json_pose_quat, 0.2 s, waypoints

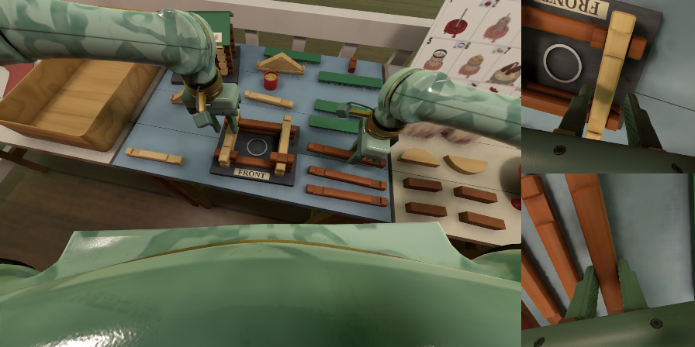R 364 -261 885, -1 0 -100, 96 -28 -1, 23. L 427 81 936, -1 -12 -99, 18 98 -12, 37. Base. Camera 134 -2 1324, 39 -1 -92, -2 -100 0
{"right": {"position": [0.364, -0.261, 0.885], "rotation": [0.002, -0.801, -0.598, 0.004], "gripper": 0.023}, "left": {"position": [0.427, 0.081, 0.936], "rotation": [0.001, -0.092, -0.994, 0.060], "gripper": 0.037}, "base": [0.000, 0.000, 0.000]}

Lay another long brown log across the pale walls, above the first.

{"right": {"position": [0.375, -0.234, 0.928], "rotation": [0.002, -0.798, -0.603, 0.004], "gripper": 0.000}, "left": {"position": [0.421, 0.112, 0.971], "rotation": [0.002, -0.092, -0.995, 0.044]}}
